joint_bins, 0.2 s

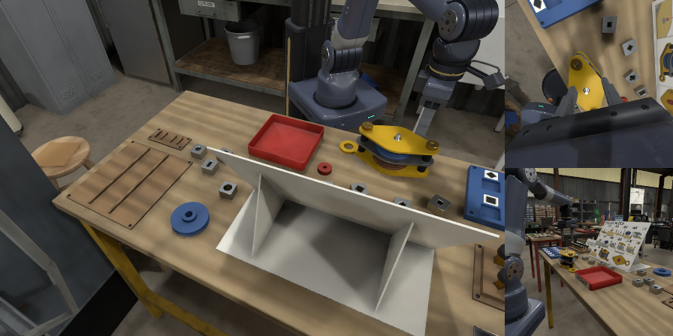R joints 10 26 71 -1 82 133, 516 -84 159, 0 -1 -100, 60 -80 1, 48. Torso joints 380. Camera 916 -630 607, -67 22 -70, 36 93 -6

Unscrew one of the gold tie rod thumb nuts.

118 133 125 129 125 209 111 128
